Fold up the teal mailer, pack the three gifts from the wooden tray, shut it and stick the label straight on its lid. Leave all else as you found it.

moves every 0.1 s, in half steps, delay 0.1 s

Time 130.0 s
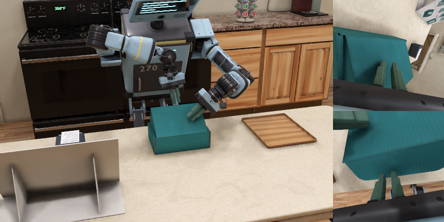C524 R509665650517598486403513478013e426588651 L521671618425564483438423486013e592656696

hold
R502506496
R501516490 L498506500
R501522486 L496506502500502498500
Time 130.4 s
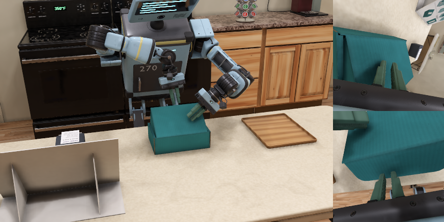C524 R509666650517598486404514478013e426588651 L521671618425564483438423486013e592656696

R503522486
R503520482
R504518480 L498504500
R504516478
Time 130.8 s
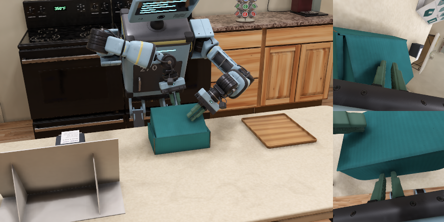C524 R509671646517598487404514478013e427591649 L521671618425564484437424487013e592656696

R504514478 L498506502
R503520484 L498510502
R502528494e508510497 L498514506
R500532502e512506499 L498518506
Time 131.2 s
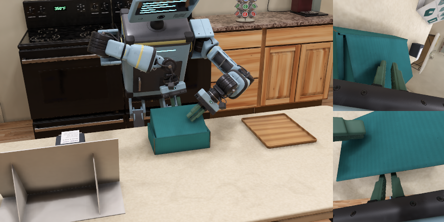C524 R510675643517598487404514478013e428594649 L521672619425564484437423487013e592656696

R499532508e506510498 L499520508
R498526506 L498518506
R500512502
hold
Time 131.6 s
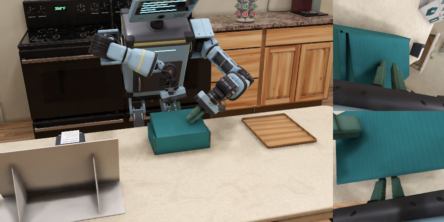C524 R510681644517598487404514478013e429597648 L521675620425564484437423487013e592657698

hold
R498498500502502496512
R493488515512506477500 L500506500
R486476531525510454500 L498508498
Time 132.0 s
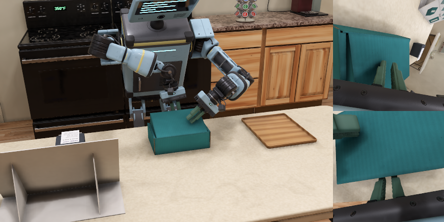C524 R510680645520597488404518479021e428597648 L521675620425564484437423487013e592657698

R487466539530510444500e378538499 L498512500
R495460537532510441500e384548507 L498516500
R503458534534512441500e397556514 L500518502500498500500
R503458534534512441500 L500522502
